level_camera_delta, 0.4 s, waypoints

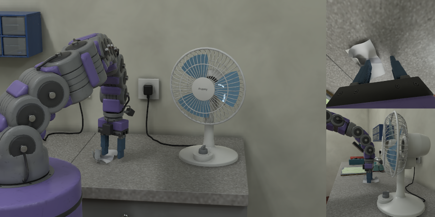R -173 609 1806, -3 100 2, 89 4 -46, 54. Base. Camera 638, 0 24 97, 100 0 0

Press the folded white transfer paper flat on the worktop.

R491487506504498508472 B500500500
